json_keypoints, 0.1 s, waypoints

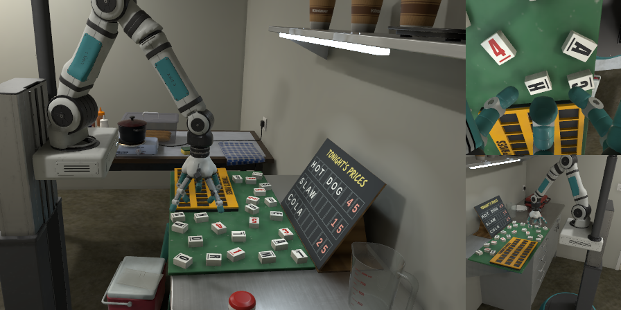R 444 -122 116, -1 0 -100, -49 87 0, 102, tips 0 -119 127, 111 -36 129, 22 30 147, 13 -17 93, -35 -12 147. Base. Camera 365 -1251 653, 15 93 -32, 99 -14 5
{"arm": {"points": [444.8, -122.0, 235.5, 474.2, -175.4, 115.4, 413.9, -69.0, 115.6], "thumb": [0.0, -118.6, 127.3], "index": [111.5, -36.2, 129.3], "middle": [22.1, 30.2, 147.2], "ring": [12.6, -17.1, 93.1], "little": [-35.0, -11.6, 147.2]}, "base": [0.0, 0.0, 0.000]}

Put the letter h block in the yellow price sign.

{"arm": {"points": [451.2, -102.6, 213.2, 487.5, -151.2, 93.1, 414.9, -53.4, 93.4], "thumb": [0.0, -118.1, 127.3], "index": [111.7, -36.4, 129.7], "middle": [22.1, 30.7, 147.0], "ring": [12.7, -16.5, 93.4], "little": [-34.6, -11.6, 147.1]}, "base": [0.5, -0.2, 0.001]}
